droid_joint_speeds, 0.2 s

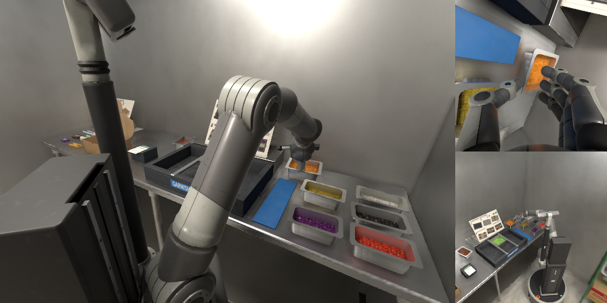R joints -23 22 14 94 11 31 -54, 616 458 153, 37 54 -75, 28 71 65, 34, tips 0 -30 176, 30 27 178, 0 28 178, -30 28 178. Torso joints 604. Base. Camera 88 -297 572, 21 89 -40, 97 -23 1

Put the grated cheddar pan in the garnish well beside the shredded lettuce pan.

[-0.55, 0.53, -0.54, -0.68, -0.25, 0.06, 0.98, 0.78, 0.000, 0.000, 0.000, 0.000, 0.000, 0.000, 0.000, 0.000, 0.000, 0.000, 0.000, 0.000, 0.000, 0.000, 0.000, 0.00]
